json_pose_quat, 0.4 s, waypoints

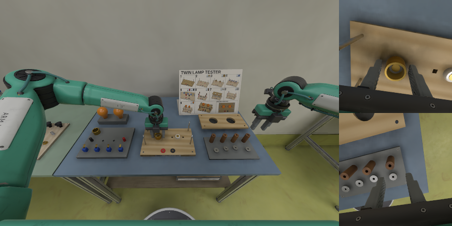R 491 -424 141, -1 0 -100, -6 -100 0, 38. L 521 63 37, 0 0 -100, 1 -100 0, 49. Base. Head 0 42. Camera 139 -2 553, 74 0 -67, 0 -100 0
{"right": {"position": [0.491, -0.424, 0.141], "rotation": [0.002, 1.000, -0.030, -0.003], "gripper": 0.038}, "left": {"position": [0.521, 0.063, 0.037], "rotation": [0.002, -1.000, -0.003, 0.001], "gripper": 0.049}, "base": [0.000, 0.000, 0.000], "head": [0.001, 0.735]}

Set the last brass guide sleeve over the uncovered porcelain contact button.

{"left": {"position": [0.521, 0.065, 0.070], "rotation": [0.002, -1.000, -0.003, 0.000]}, "head": [-0.002, 0.734]}
